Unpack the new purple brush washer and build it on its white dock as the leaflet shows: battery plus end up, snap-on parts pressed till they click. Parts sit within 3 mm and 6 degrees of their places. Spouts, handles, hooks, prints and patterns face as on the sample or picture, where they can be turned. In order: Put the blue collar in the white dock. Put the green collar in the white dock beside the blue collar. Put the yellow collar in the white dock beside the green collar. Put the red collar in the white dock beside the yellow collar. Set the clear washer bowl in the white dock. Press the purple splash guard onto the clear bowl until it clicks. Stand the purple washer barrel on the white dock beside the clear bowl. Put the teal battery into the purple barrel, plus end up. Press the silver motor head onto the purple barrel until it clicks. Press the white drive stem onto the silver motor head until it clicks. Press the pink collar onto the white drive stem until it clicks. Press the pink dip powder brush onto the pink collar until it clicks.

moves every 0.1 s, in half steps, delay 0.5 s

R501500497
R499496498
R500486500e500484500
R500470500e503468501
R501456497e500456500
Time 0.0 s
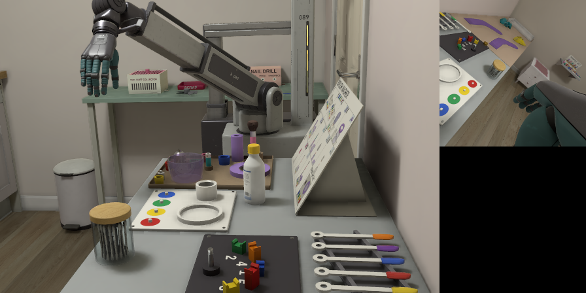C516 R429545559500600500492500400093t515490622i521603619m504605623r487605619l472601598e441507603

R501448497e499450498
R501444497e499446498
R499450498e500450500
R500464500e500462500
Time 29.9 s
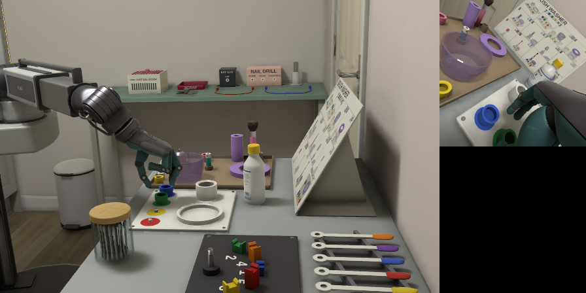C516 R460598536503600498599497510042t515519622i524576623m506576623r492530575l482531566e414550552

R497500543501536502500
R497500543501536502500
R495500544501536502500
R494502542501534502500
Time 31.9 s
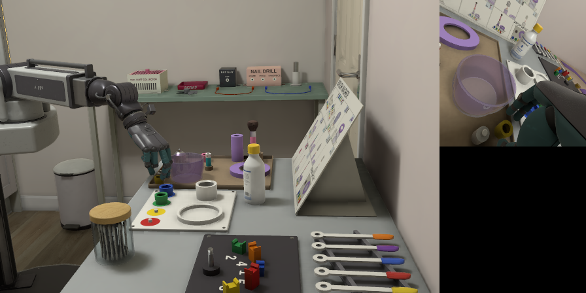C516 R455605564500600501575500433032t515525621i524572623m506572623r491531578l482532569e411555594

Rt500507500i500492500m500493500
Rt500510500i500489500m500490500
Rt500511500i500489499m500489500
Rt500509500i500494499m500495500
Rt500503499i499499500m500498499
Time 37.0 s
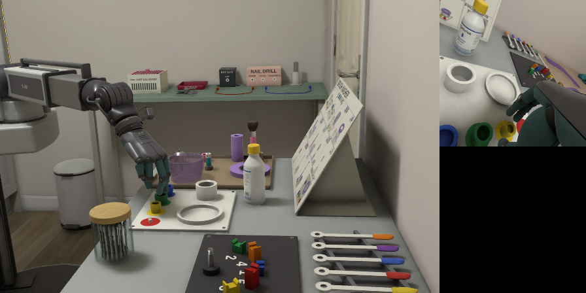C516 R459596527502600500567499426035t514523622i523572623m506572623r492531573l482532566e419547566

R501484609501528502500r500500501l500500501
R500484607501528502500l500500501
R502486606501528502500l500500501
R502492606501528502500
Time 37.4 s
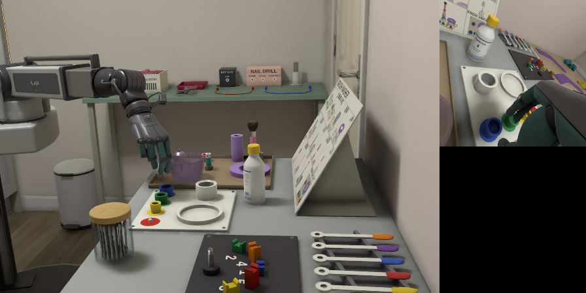C516 R459592550502600500550499413035t514523622i523572623m506572623r491531576l482532568e421544590

R501504604504528502500l500500501
R502534587504522502500
R503560563501516502500
R503560534501510502500l501500501
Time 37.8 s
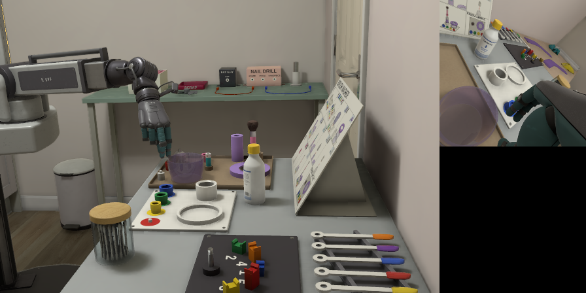C516 R458589573501600499530499405035t514523622i523572623m506572623r491531578l482532569e424541612

R503546515
R502524503
hold
hold
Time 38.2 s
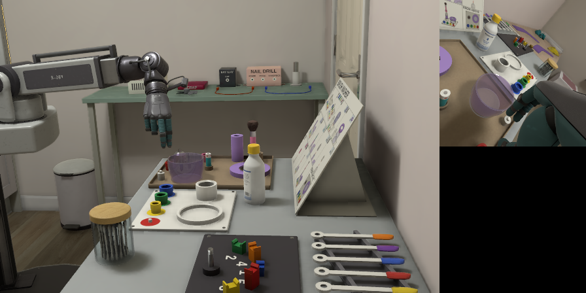C516 R458592593501600499512499401035t514523622i523572623m506572623r491531578l481532570e427546628

hold
hold
hold
R501500497
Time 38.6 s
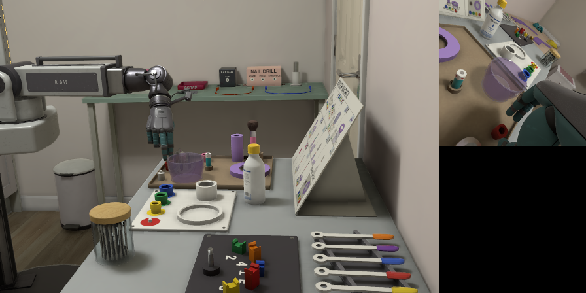C516 R458600596500600500509500400035t514523622i523572623m506572623r491531578l482532570e427551629

hold
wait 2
R503514501
R503528501
R501532502
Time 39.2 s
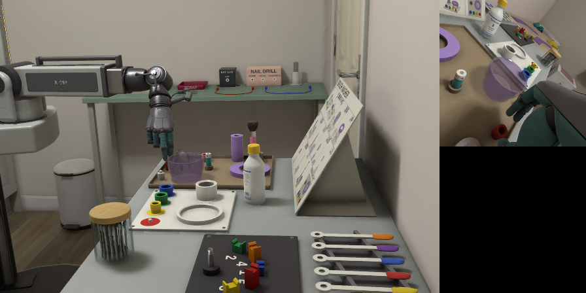C516 R458600595500600500509500400035t514523622i523572623m506572623r491531578l482532570e427551629

R500528500
hold
R503506501
hold
hold
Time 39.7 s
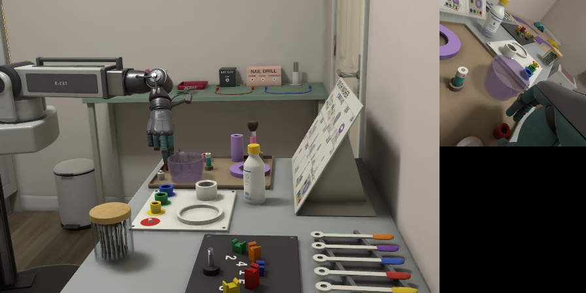C516 R458604595500600500509500400035t514523622i523572623m506572623r491531578l482532570e427555629

Rt501502500i500496500m500498500
Rt501505500i500493500m500494500
Rt500508500i500490499m500491500
Rt500510500m500489500
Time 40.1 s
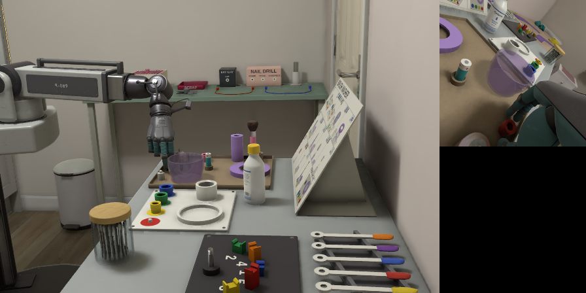C516 R458607596500600500509500400035t514523622i523572623m506572623r491531578l482532570e427556629

Rt500511500i500494499m500494500
Rt500503500m500494500
Rt500502499i500501500m500497499
Rt501509496i499497499m499493497r500499497l501500498
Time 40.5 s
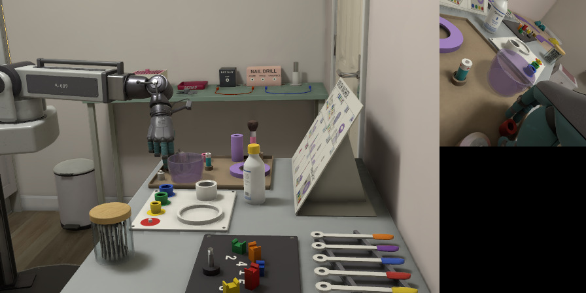C516 R458607596500600500509500400025t515527622i523566623m506567623r491531578l482532570e427556629

Rt502517493i499495498m499491495r500499496l501499496
Rt502518493i499493498m499490495r500499496l502499496
Ri499492499m500490496r500499496l502499496
R502496499r500499496l502500496
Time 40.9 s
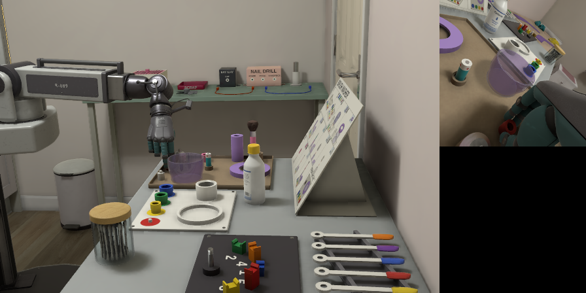C516 R458607596500600500509500400016t515531623i524562623m507562624r491531578l482532570e427556629

R502488499r500499496l501499496
R500470500r500499496l501499496
R501450497t501516494r500499496l500499496
R503428486500498500500
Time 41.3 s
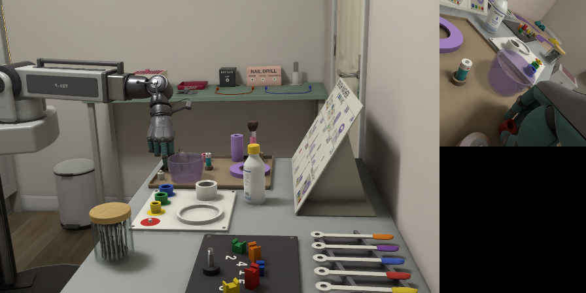C516 R458607596500600500509500400014t516533621i524562622m506561623r492530574l483531565e427556629

R503416467500496500500r500499496
R501434440500492500500
R503462412500488500500r500500496l500501499
R502488396500486500500
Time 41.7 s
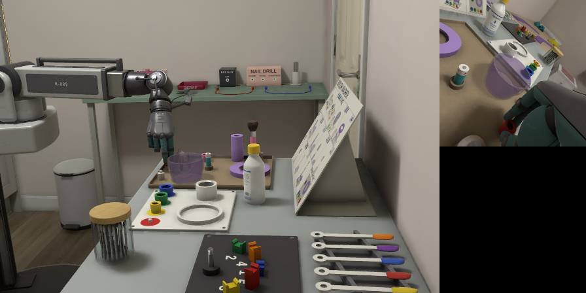C516 R458601595501600500509500400013t515533621i524561623m506561623r492529570l484530560e427551629

R501502392500484500500
R501510395498484501500r500500497
R501512392497486499500
R501512392499486498500
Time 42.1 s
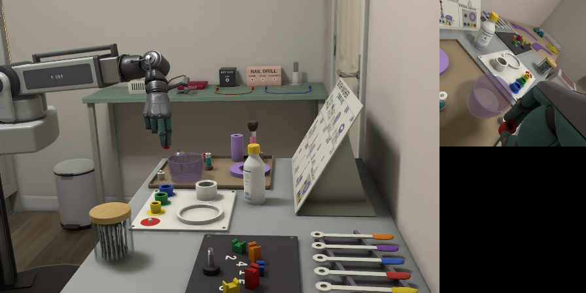C516 R458587583501600500515500401013t515533621i524561623m506561623r492528567l483530558e427540618

R501512392500486500500
R501512392498486501500
R501510392497486499500
R502510394499484498500
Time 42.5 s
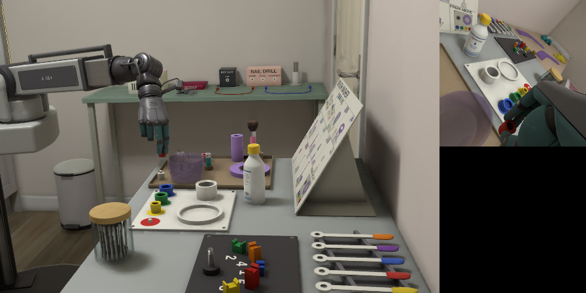C516 R458588560500600501526501403013t515533621i524561623m506561623r492528565l483531557e426541598

R502512394499484498500
R502514394497486499500
R501516395497486499500
R502530403500488500500
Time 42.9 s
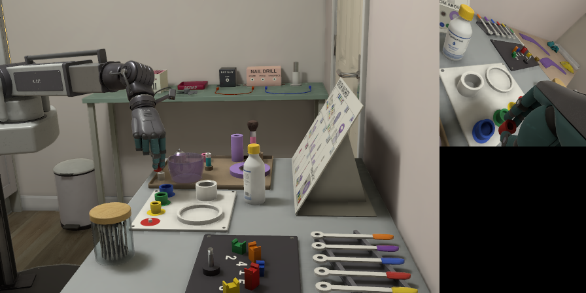C516 R458590537500600501536501407013t515533621i524561623m506561623r492528565l483531557e425542577

R502542418500490500500
R501546450499492498500
R501540480
R502524496
